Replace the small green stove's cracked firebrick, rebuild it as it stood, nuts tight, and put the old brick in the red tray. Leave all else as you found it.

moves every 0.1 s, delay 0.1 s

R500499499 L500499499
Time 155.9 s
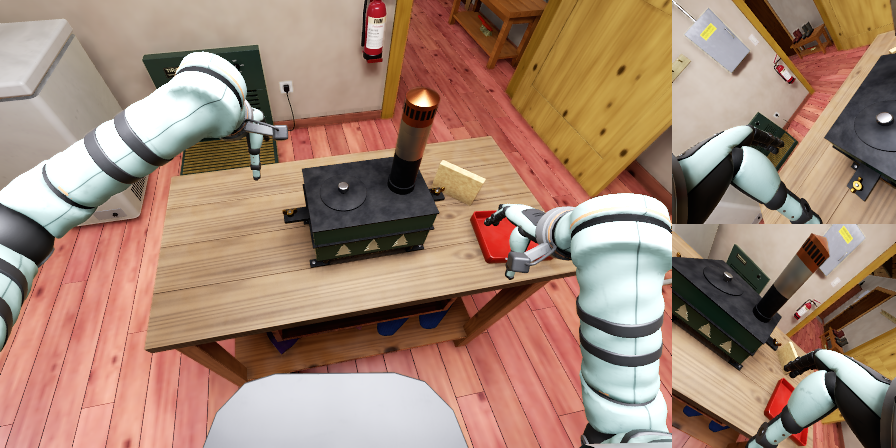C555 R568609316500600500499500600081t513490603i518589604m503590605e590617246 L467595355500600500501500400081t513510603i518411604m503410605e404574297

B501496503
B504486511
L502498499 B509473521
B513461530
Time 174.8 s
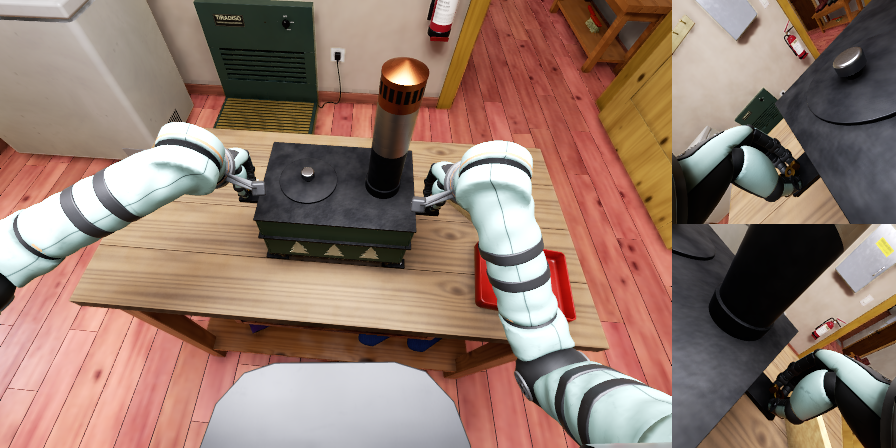C558 R544614332500600500503500600008t513529604i520549605m505550605e575616261 L459614340500600500498500400009t513473605i520452606m506452606e394583280

R500498499500492500500 L501498499500492500500t501490497m499506497
R501497499500485500500t502512496 L501497499500485500500t501490497i499505498
R501497500500481501500 L501497499500481500500t501489497
R501498500500480501500 L501498499500481500500t501488496i499506498m500506497
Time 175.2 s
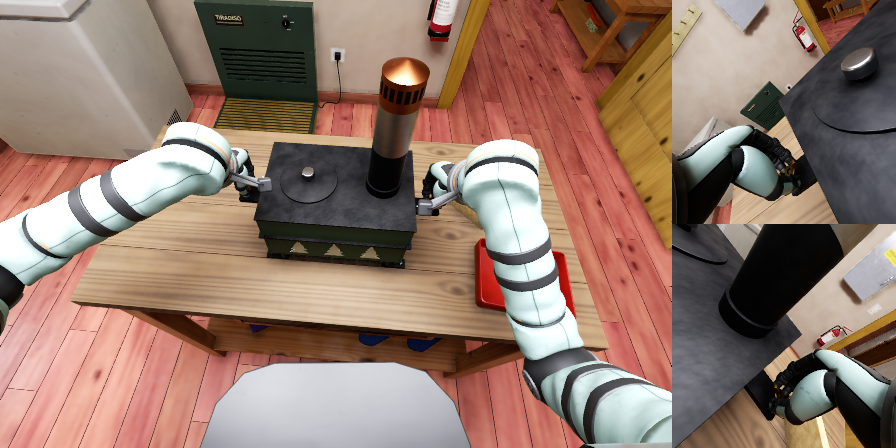C558 R544614332501600500491500600006t512530604i521548605m505549605e579615261 L459614340500600500510500400008t513472604i520451605m505453605e397584281

R500496499500487500500 L501496499500488500500t501486496m500507497
R500493499 L500493499
R500489499 L500489499
R502488497 L498488500t501489496i499505498
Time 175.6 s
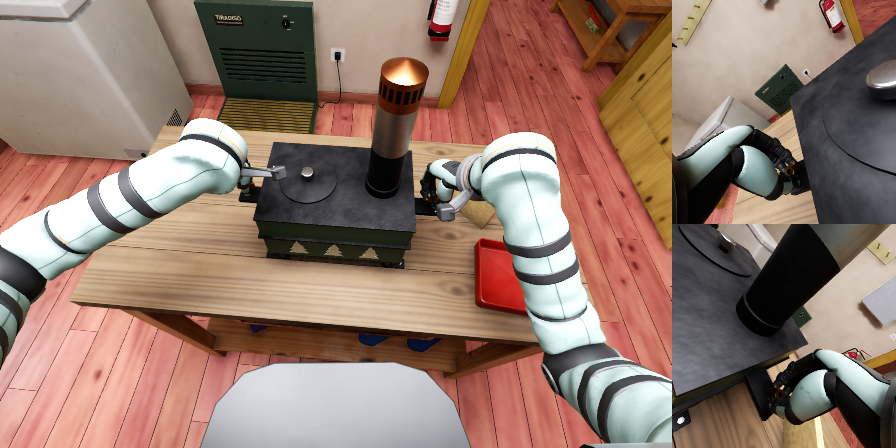C558 R544612332500600500472500596006t512529604i521548605m505549605e583613262 L459612340500600500528500404007t513472605i520452605m506452606e400585284

R513494487 L485493508t501491497i499504499m499506497
R524501476 L472500516
R527510471500501500500 L466509520
R526518472500502500500 L466517519501501500500
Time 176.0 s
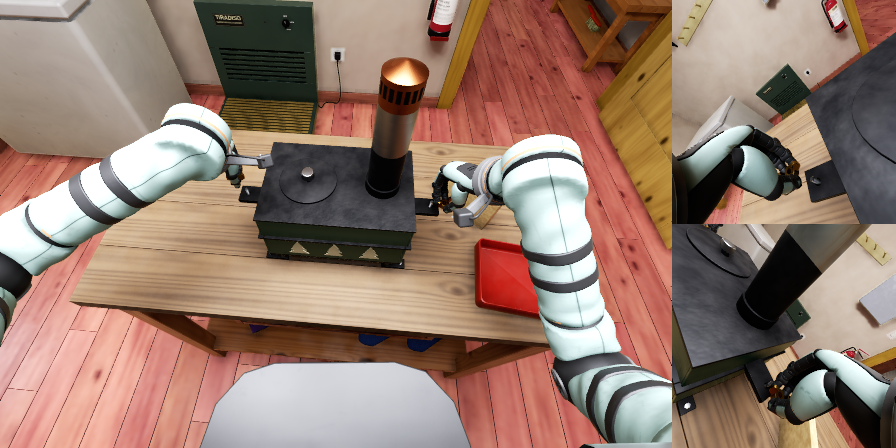C558 R550610327500600500472500596006t512530604i521548605m505549605e588613258 L453610343500600499527499404007t513472605i521452605m505453605e397582282

R518528482500508500500 L477527513501507500500t501489497i498505498
R508536492500514500500 L489535506501514500500t501488496m500507497
R502541497500516500500 L496541502501516500500t501487495i498506497m499507496
R500541499500516500500 L499543499500517500500
